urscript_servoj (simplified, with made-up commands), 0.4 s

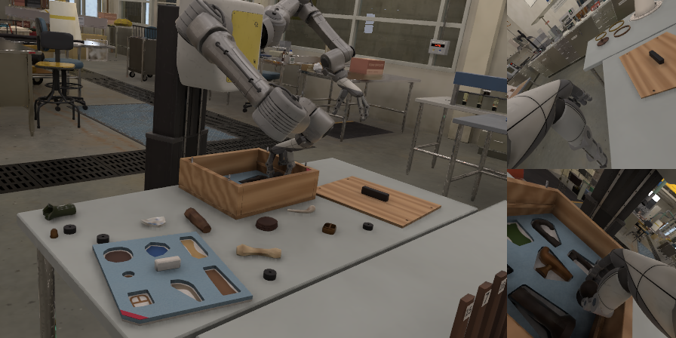R joints 56 30 -85 122 92 -73 -71, 295 -5 51, -3 0 -100, -98 21 3, 31, tips 15 26 134, 26 74 136, 6 73 135, -11 46 60. L joints 70 120 -104 126 -119 21 -138, 378 484 214, 0 0 -100, -100 0 0, 104, tips 9 10 133, 25 -112 135, 6 -113 135, -11 -113 131. Torso joints 794. Base. Camera 822 -1387 529, -39 87 -30, 89 44 10
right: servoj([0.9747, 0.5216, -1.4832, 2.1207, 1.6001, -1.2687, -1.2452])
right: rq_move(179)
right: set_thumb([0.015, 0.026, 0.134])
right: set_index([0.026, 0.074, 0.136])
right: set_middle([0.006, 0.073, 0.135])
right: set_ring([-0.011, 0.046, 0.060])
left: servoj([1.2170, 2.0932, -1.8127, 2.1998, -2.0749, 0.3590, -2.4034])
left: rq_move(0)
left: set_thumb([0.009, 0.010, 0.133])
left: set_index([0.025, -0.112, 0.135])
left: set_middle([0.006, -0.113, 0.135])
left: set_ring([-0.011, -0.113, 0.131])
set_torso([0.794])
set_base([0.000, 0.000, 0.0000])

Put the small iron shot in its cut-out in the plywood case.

right: servoj([0.9659, 0.4984, -1.4923, 2.0828, 1.5905, -1.2648, -1.2615])
right: rq_move(216)
right: set_thumb([0.016, 0.061, 0.121])
right: set_index([0.023, 0.054, 0.130])
right: set_middle([0.006, 0.058, 0.129])
right: set_ring([-0.011, 0.046, 0.061])
set_base([0.000, 0.000, -0.0003])
